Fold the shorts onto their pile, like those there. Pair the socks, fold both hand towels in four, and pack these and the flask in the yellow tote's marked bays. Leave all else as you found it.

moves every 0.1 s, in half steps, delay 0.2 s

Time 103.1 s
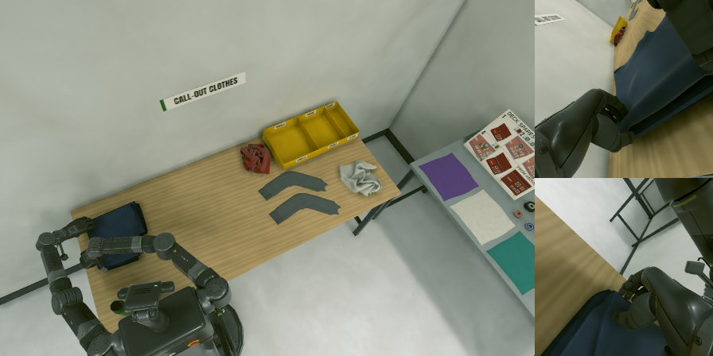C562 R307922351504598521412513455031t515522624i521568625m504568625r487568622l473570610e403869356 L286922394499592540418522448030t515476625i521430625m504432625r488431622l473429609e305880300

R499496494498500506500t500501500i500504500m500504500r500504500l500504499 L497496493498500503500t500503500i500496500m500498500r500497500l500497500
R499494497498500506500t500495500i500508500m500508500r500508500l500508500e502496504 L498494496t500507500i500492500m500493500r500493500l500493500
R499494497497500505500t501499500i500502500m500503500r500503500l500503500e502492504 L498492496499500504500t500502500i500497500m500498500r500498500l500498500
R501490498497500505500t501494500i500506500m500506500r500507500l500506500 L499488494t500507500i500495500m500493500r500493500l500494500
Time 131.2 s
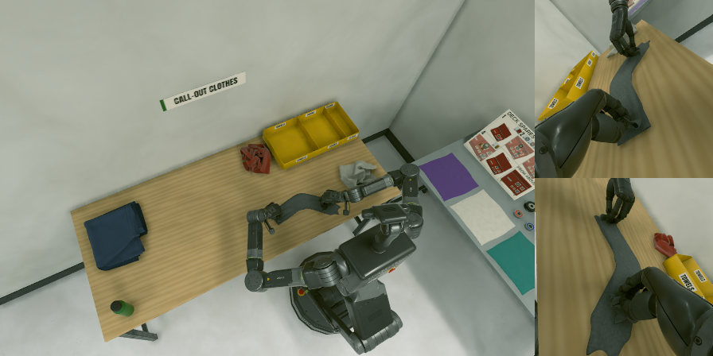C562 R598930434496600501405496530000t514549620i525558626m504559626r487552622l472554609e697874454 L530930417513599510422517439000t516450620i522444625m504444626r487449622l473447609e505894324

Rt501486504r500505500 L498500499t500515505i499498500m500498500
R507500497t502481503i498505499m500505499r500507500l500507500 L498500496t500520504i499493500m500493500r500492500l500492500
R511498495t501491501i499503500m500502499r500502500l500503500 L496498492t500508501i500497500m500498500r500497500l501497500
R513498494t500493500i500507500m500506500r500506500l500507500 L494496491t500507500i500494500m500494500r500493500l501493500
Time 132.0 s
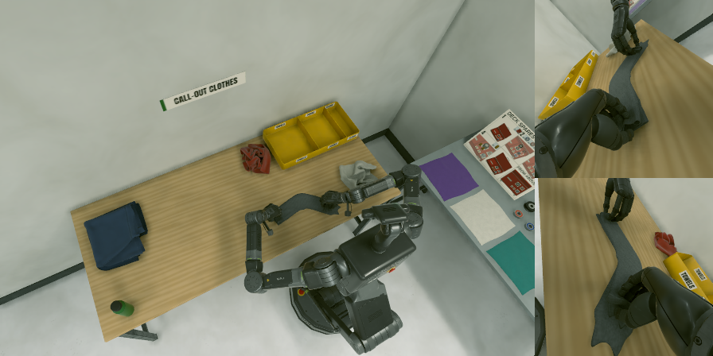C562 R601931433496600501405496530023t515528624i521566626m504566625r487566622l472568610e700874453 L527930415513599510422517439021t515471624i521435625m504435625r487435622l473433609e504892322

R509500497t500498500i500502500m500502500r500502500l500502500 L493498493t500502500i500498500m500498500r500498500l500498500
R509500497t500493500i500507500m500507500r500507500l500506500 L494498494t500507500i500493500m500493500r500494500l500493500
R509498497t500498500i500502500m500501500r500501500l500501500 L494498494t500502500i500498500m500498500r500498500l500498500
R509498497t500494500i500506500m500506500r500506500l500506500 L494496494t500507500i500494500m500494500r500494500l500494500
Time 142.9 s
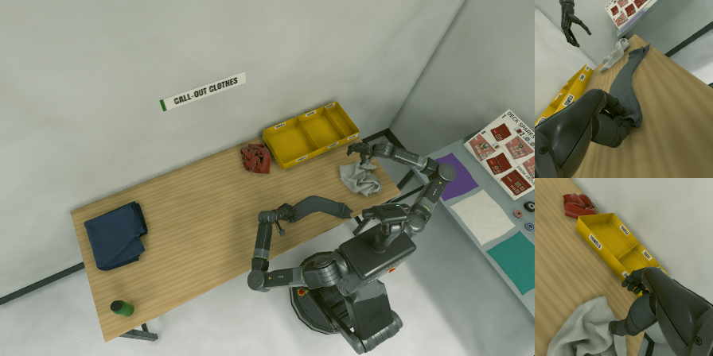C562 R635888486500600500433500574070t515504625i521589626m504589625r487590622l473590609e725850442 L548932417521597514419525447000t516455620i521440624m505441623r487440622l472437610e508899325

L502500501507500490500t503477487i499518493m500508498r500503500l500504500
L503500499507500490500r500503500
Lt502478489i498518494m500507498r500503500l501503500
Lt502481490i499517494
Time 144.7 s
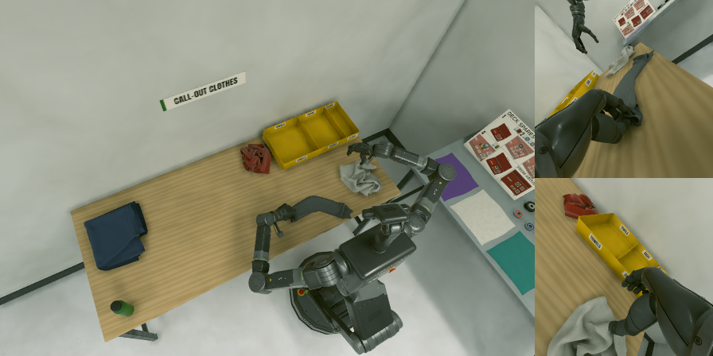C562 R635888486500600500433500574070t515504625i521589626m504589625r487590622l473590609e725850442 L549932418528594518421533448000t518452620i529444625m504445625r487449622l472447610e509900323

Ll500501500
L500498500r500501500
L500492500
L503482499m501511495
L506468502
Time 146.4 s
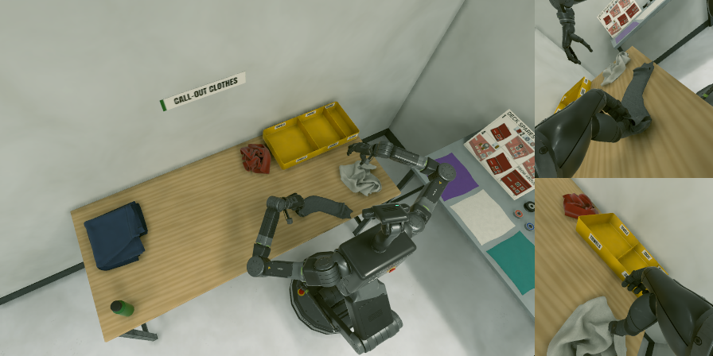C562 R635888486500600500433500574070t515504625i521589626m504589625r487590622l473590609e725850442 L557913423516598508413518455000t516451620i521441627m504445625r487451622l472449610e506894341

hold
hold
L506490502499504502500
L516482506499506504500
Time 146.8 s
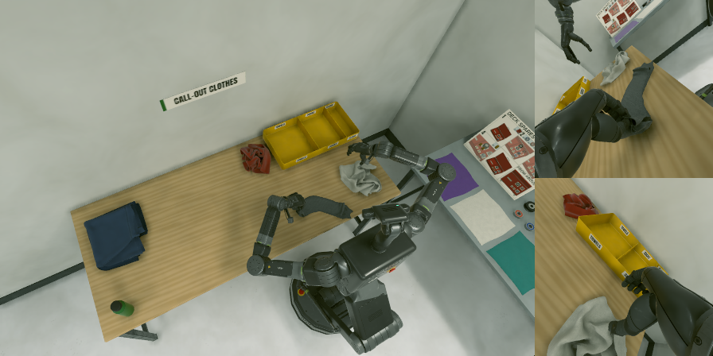C562 R635888486500600500433500574070t515504625i521589626m504589625r487590622l473590609e725850442 L557913423515599508412517455000t516451620i522441627m504445625r487451622l472449610e506894341

L525472509498510506500e502484540
L531468511497512508500
L539468514496514509500
L545472515495516511500
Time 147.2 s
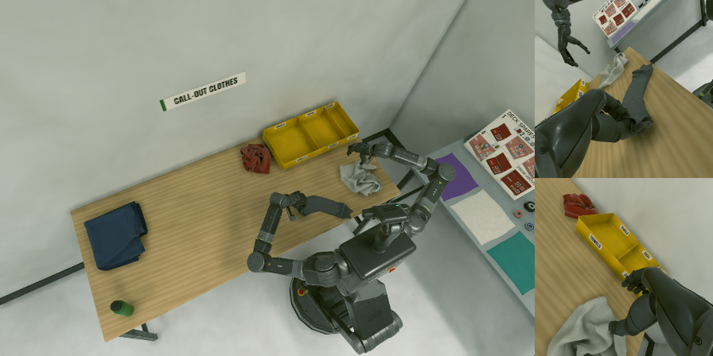C562 R635888486500600500433500574070t515504625i521589626m504589625r487590622l473590609e725850442 L561909425512599506410513459000t516451620i522441627m504445625r487451622l472449610e507891349

L548480515497518512500
L548490515497520512500
L552496513498522513500
L554498509497524515500
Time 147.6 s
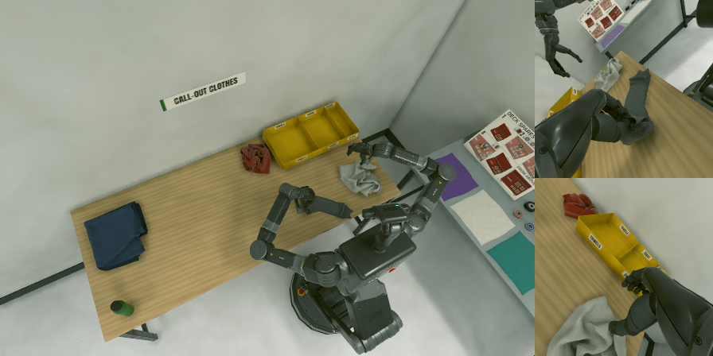C562 R635888487500600500433500574070t515504625i521589626m504589625r487590622l473590609e725850442 L572904428503600501404503472000t516451620i522441627m504446625r487451622l472449610e512888363

L558498507497524515500
L559500505499524516500
L555502503499524516500
L552504501499522516500
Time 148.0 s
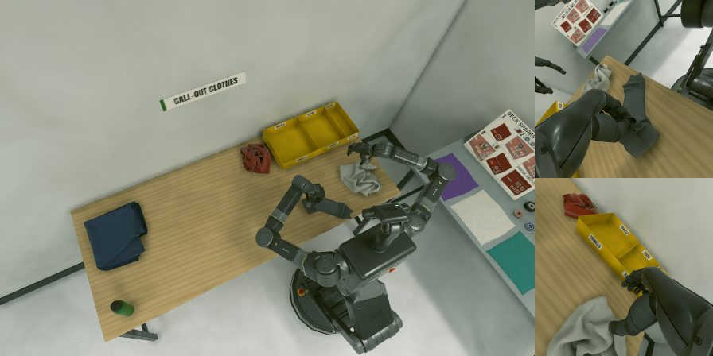C562 R635888487500600500433500574070t515504625i521589626m504589625r487590622l473590609e725850442 L582905431493600499401493487000t516451620i522441627m504446625r487451622l472449610e519885376

L552510498500522514500
L549516494501520513500i497526488
L548524493502520511500
L546532492502520511500
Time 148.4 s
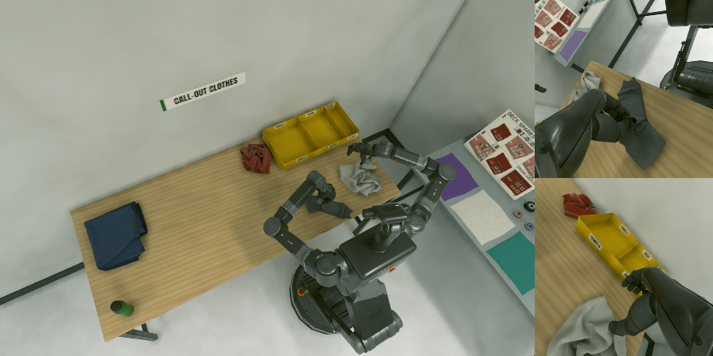C562 R635888487500600500433500574070t515504625i521589626m504589625r487590622l473590609e725850442 L594907431481598501402481506000t517451620i522441627m504446625r487451622l472449610e528883385

L544536491501520513500
L544536488501520513500
L539536488503518509500
L535536487503514507500
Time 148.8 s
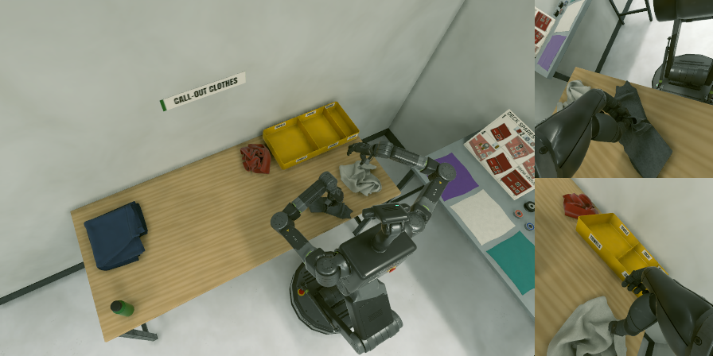C562 R635888486500600500433500574070t515504625i521589626m504589625r487590622l473590609e725850442 L603915430472596505406472520000t517451620i523441627m504446625r487451622l472449610e536884391

L532536488501512506500
L527532489502510504500
L521526490502508504500
L516520491501506503500
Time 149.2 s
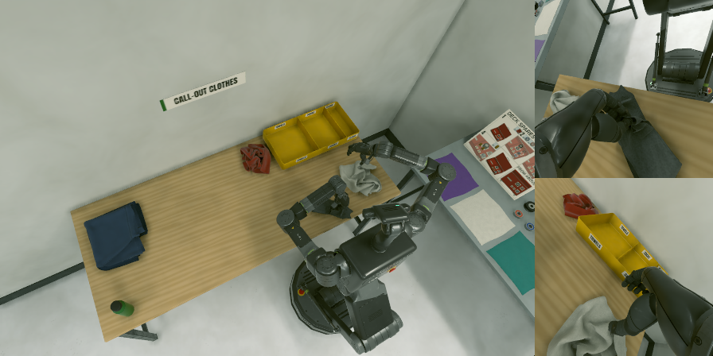C562 R635888486500600500433500574070t515504625i521589626m504589625r487590622l473590609e725850442 L610922428469595509409467527000t517451620i523441627m504446625r487451622l472449610e542886393

L509510494
hold
hold
hold
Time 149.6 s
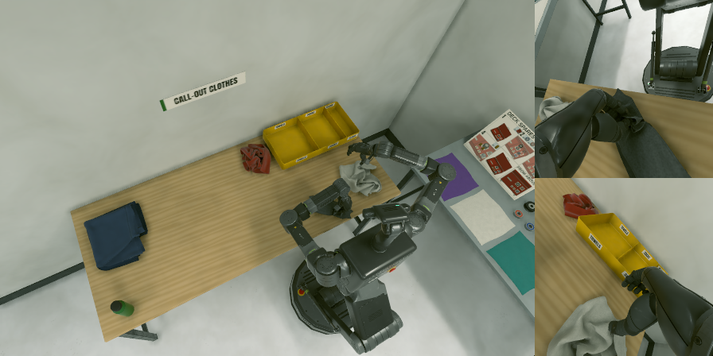C562 R635888486500600500433500574070t515504625i521589626m504589625r487590622l473590609e725850442 L612925427468594510411466530000t517451620i523441627m504446625r487451622l472449610e544888393

hold
L498498496
hold
L497498498
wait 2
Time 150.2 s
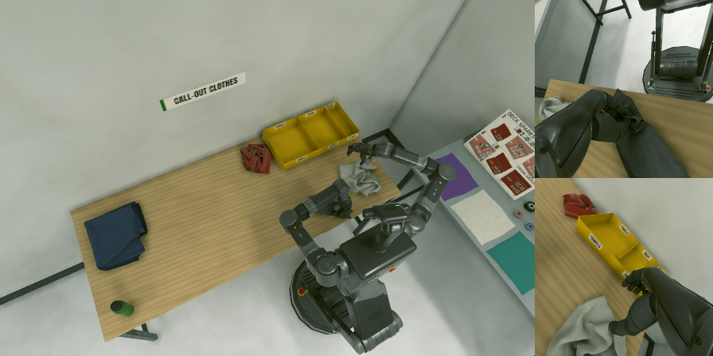C562 R635888486500600500433500574070t515504625i521589626m504589625r487590622l473590609e725850442 L612925427468594510411466530000t517451620i523441627m504446625r487451622l472449610e544888393

L499498497
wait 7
L501498498
L515500503
L531500508t503474484m501511495
L532500507t502482490i497521491m501508496r500498500l500498500e525488517
L523498501501500498500t499499500i497510496m500502499r500494500l500495500e513484513
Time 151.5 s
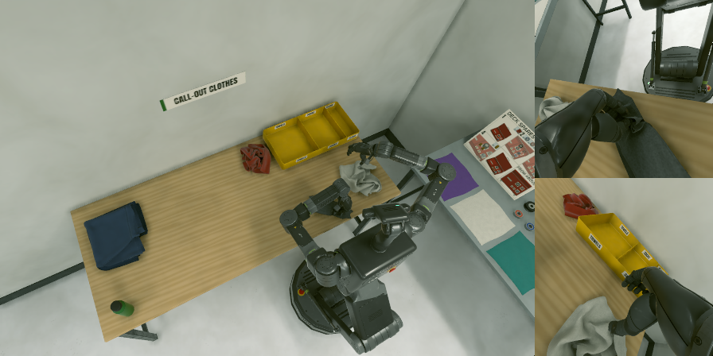C562 R635888486500600500433500574070t515504625i521589626m504589625r487590622l473590609e725850442 L615926428468594510411466530000t517451620i523441627m504446625r487451622l472449610e546888394

L514498497501500496500t498514503i497500498m500494500r501493499l500491500e502486508
Re501494498 L512498493499500494500t497513504i497503498m500497500r500494500l501495500e499488504
L509498494498500492500t498518503i499497499m500492500r500491500l500491500e498490503
L510498492497500491500t499509501i500497500m500496500r500495500l500495500e496494502
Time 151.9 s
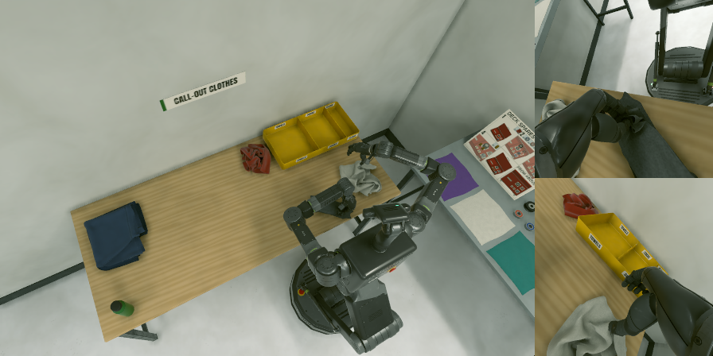C562 R635888487500600500433500574070t515504625i521589626m504589625r487590622l473590609e725850442 L619926429469595510410467530001t516458623i521441625m504443625r488445621l472442610e548884396

L510498492497500491500t500508500i500492500m500493500r500492500l500493500e498500499
L512496493497500491500t500501500i500498500m500498500r500497500l500497500
L511496495497500491500t500505500i500493500m500494500r500493500l500493500
L509496494497500491500t500502500i500497500m500498500r500497500l500496500
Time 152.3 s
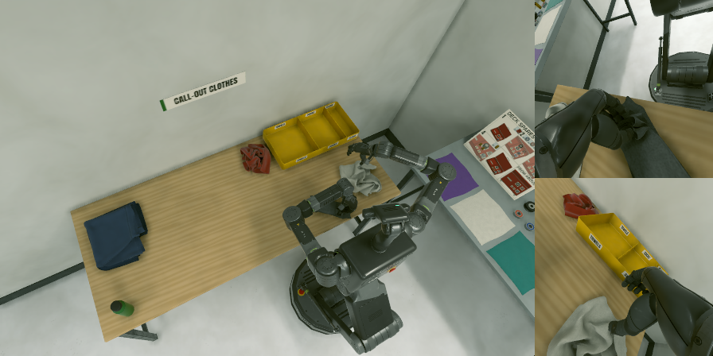C562 R635888487500600500433500574070t515504625i521589626m504589625r487590622l473590609e725849442 L622926427476597508408475531021t515472624i521436625m504435625r488436622l472434610e547884396

L512494493498500489500t500507500i500493500m500493500r500492500l500492500
L512496493499500490500t501502500i500498500m500498500r500498500l500498500
L512496493498500492500t501506500i500494500m500493500r500494500l500494500
L513490494497500491500t500502500i500498500m500498500r500498500l500498500
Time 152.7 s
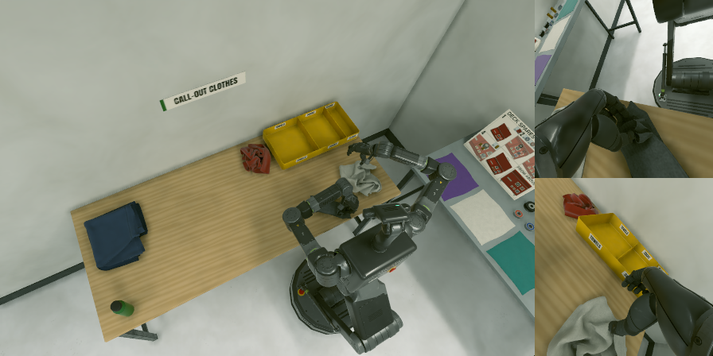C562 R635888487500600500433500574070t515504625i521589626m504589625r487590622l473590609e725850442 L624925427482598506407481532031t515476625i521430625m504430625r488429622l472427610e547886395

L514470497497496493500t500507500i500493500m500493500r500493500l500493499e497476512
L508448498499492494500t500510500i500491500m500491500r500491500l500491499e489458517
L488434507498484492500r500492500e477464506
L468428515499476487500
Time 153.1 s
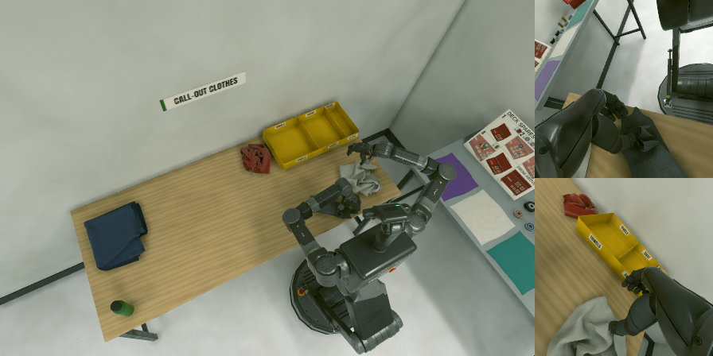C562 R635888486500600500433500574070t515504625i521589626m504589625r487590622l473590609e725850442 L627921426487599504406487530042t515482625i521424625m504424625r488424622l472422609e546883396

L450432522497472486500
L441436523497470486500t500501500i500499500m500499500r500499500l500499500
L442448522498470489500
L447460518499470494500t500501500i500498500m500499500r500499500l500499500
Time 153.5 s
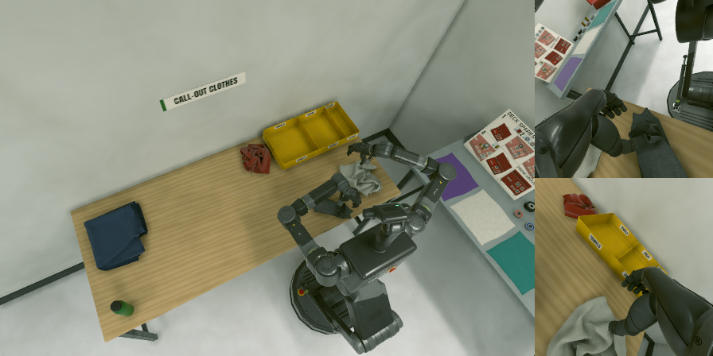C562 R635888486500600500433500574070t515504625i521589626m504589625r487590622l473590609e725850442 L619906430497600501401497510056t515489624i521418625m504418625r487417622l472415609e536879393

L447468515499468497500
L448470513500468500500t500501500m500499500r500499500l500499500
L445470511500468500500t500501500m500499500r500499500
L446472510500468500500t500502500i500499500m500498500r500498500
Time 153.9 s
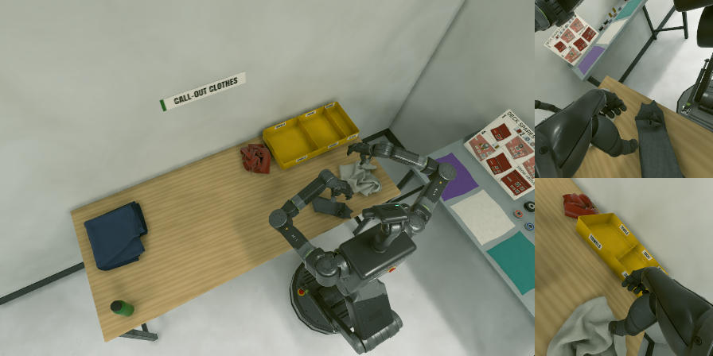C562 R635888487500600500433500574070t515504625i521589626m504589625r487590622l473590609e725850442 L608898434500600500401500487058t515489625i521417625m504417625r487416622l472414609e527876388

L444474508500468500500l500499500
L441474509500468500500i500498500l500498500
L440474508500468500500
L438476507499468502500t500501500m500499500r500499500l501501501
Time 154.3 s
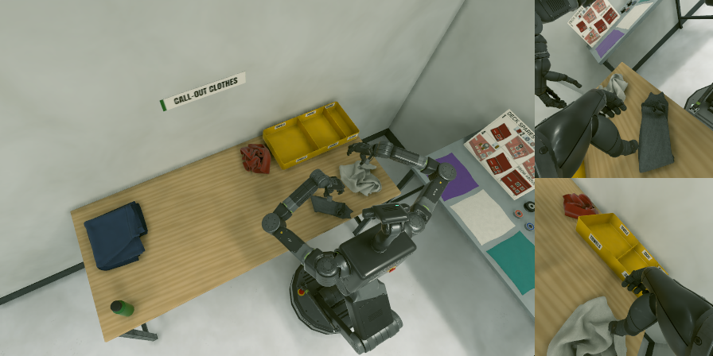C562 R635888486500600500433500574070t515504625i521589626m504589625r487590622l473590609e725850442 L597894436500600500406500467061t515491625i521416625m504415625r487415622l472413609e519874382

L438478507501468503500l501500501
L437480504502468501500t500502500i500499500m500498500r500498500e467480466
L436482503500468500500m500499500r500499500l500499500
L434482502500468500500i500499500m500499500r500499500l500499500
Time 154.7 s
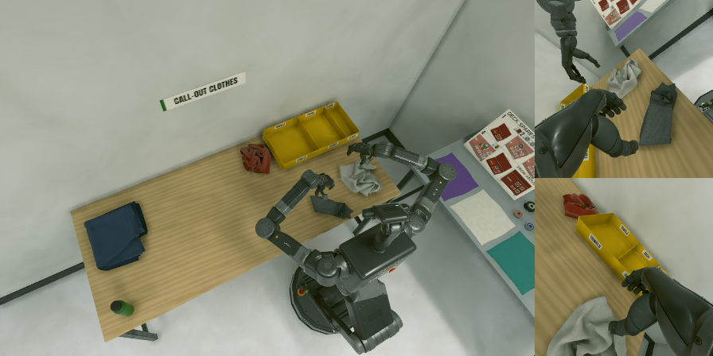C562 R635888487500600500433500574070t515504625i521589626m504589625r487590622l473590609e725850442 L583888439500600500418500443063t515492625i521414625m504414625r487414622l473412609e512870375

L432482501500468500500m500499500r500499500
L431484500500468500500t500501500i500499500l500499500
L429486498500466500500i500499500m500499500r500499500
L427488497500466500500t500502500i500498500m500499500r500499500l500498499
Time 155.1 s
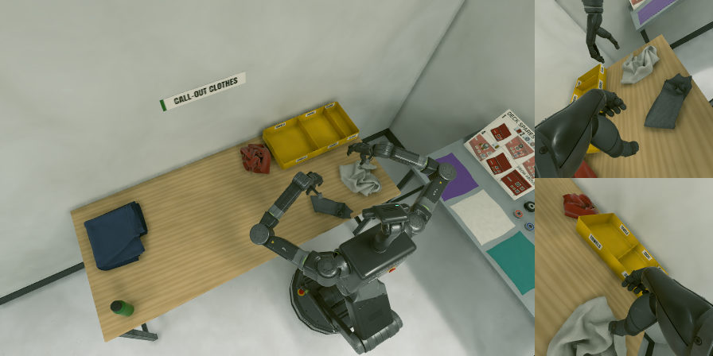C562 R635888486500600500433500574070t515504625i521589626m504589625r487590622l473590609e725850442 L570885439500600500431500427065t515493625i521413625m504413625r487413622l473411609e506868367

L426490496500468500500m500499500r500499500
L426492496500470500500m500498500r500498500
L430494494501472503500m500499500r500499500
L437494494499474502500t500501500i500499500m500499500r500499500l500499500
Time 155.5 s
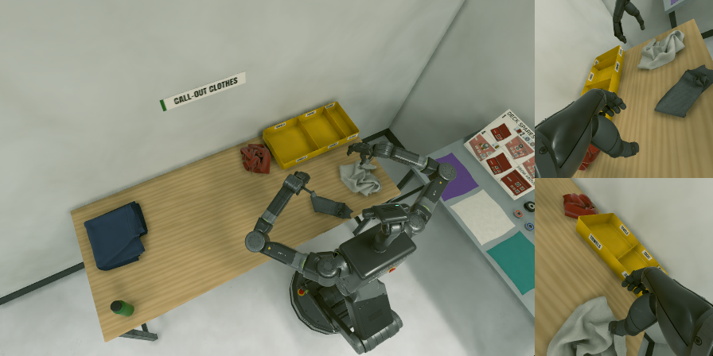C562 R635888486500600500433500574070t515504625i521589626m504589625r487590622l473590609e725850442 L553883439501600500453500412068t515495625i521412625m504412625r487411622l473409608e502866359

L448496495500478500500
L460498495500484500500
L477498494500490500500
hold
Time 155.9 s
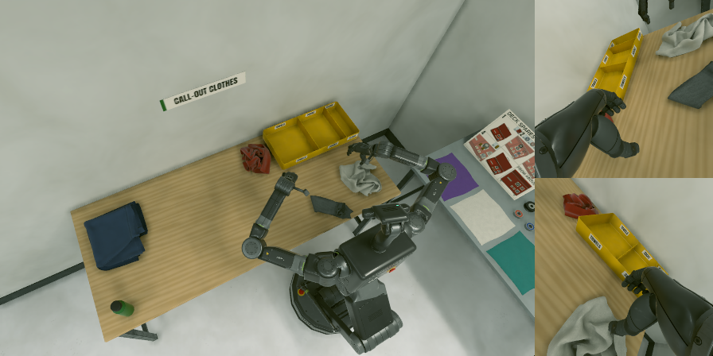C562 R635888486500600500433500574070t515504625i521589626m504589625r487590622l473590609e725850442 L543883438500600500467500406070t515495625i521411625m504411625r487410622l472408608e499866353

hold
hold
hold
hold
B501505500
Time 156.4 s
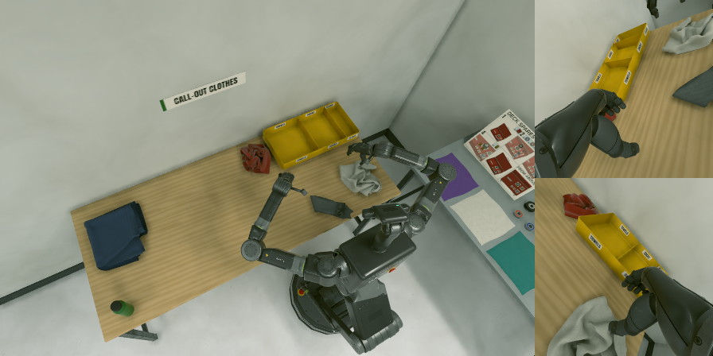C562 R635888486500600500433500574070t515504625i521589626m504589625r487590622l473590609e725850442 L541883438500600500470500405070t515495625i521411625m504411625r487410622l473408608e499866352

B502515500
B504526499
B505536499
B506546499
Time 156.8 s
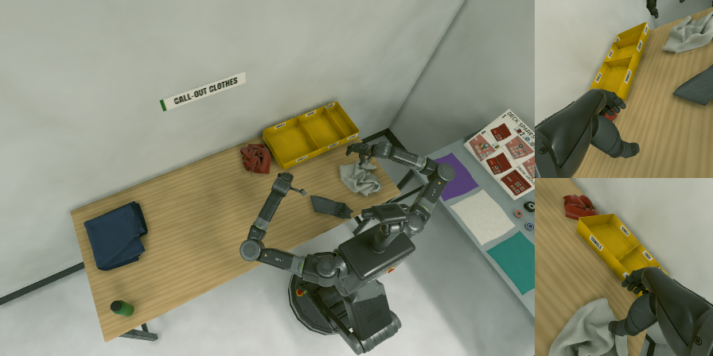C562 R630888485499600500433500574070t515504625i521589626m504589625r487590622l473590609e720850440 L536883437500600499470499405070t515495625i521411625m504411625r487410622l473408608e493866350

B507553499
L501498498 B508559499
B509562499
B509564499
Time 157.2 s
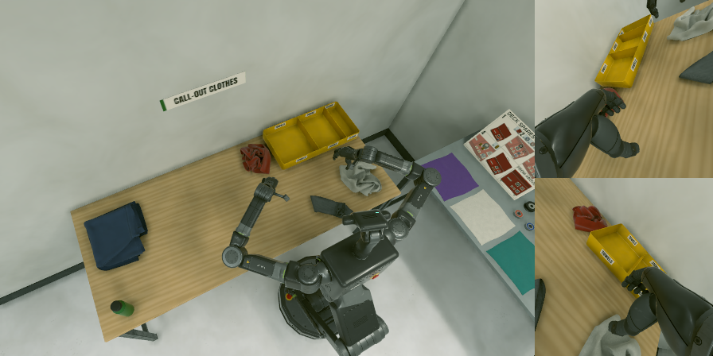C562 R609888477500600500433500574070t515504625i521589626m504589625r487590622l473590609e698850432 L514883429500600500469500405070t515495625i521411625m504411625r487410622l473408608e472866343

B509566499
B509565499
B509561499
B508556499
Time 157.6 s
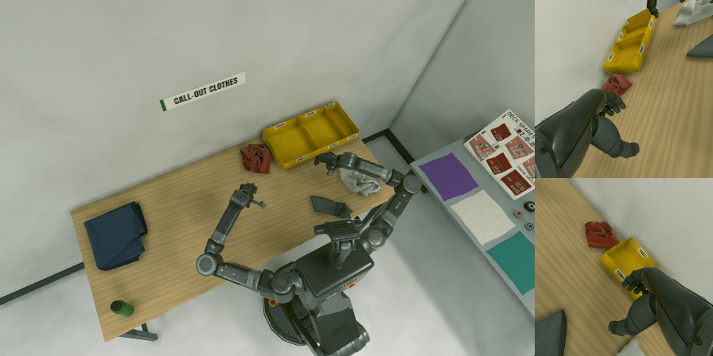C562 R579888466500600500433500574070t515504625i521589626m504589625r487590622l473590609e672850422 L484883418500600500469500405070t515495625i521411625m504411625r487410622l473408608e445866334

B507550499
B506541499
B505532499
B503523500
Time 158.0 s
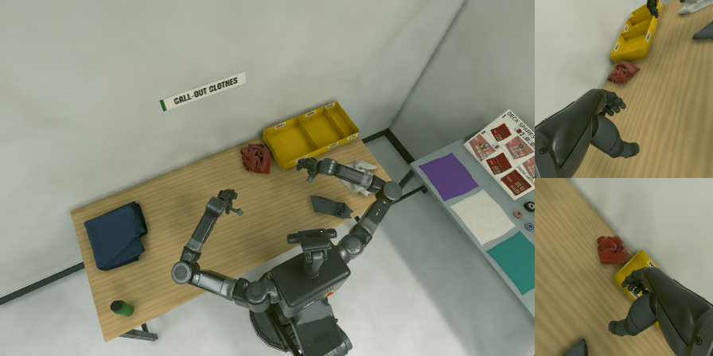C562 R561888459500600500433500575070t515504625i521589626m504589625r487590622l473590609e652850414 L466883412501600500469500405070t515495625i521411625m504411625r487410622l473408608e424866327

B501513500
hold
hold
hold
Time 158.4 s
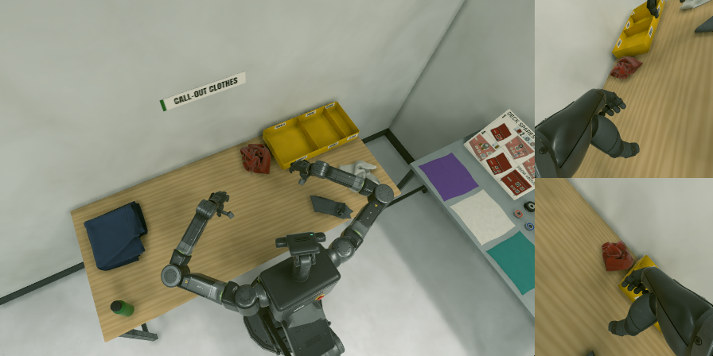C562 R555888457500600500434500575070t515504625i521589626m504589625r487590622l473590609e646850412 L461883410501600500469500405070t515495625i521411625m504411625r487410622l473408608e418865325

hold
hold
hold
hold
